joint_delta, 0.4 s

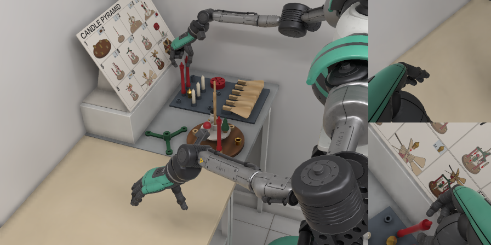R joints 48 33 -30 45 59 -52 -29, 635 -371 160, 0 -1 -100, 95 30 0, 19, tips 15 23 124, 15 70 125, 6 43 74, -10 40 66, -21 39 59. L joints 63 92 -86 122 49 -41 49, 406 359 227, -1 0 -100, -100 0 1, 96, tips 15 12 123, 21 -106 124, 4 -106 125, -13 -107 122, -28 -104 102. Torso joints 443. Base. Camera 45 1028 1075, 31 -72 -62, -93 -35 -6

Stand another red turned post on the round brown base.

R503492500482502509488492t500505500i500495500m500500501r499500500l500500499
